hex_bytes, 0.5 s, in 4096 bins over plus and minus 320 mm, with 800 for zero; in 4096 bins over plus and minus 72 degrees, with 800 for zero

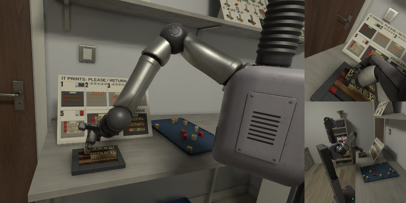R -192 319 577, -38 92 1, -38 -17 91, 7, tips 13 26 104, 13 54 105, 5 38 53, -9 36 46. Base. Camera 379, 2 23 97, 99 -10 0

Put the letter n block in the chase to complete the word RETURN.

7DC7EB85E7DE8087E5FFF800800800800800800800800800800800800800800800
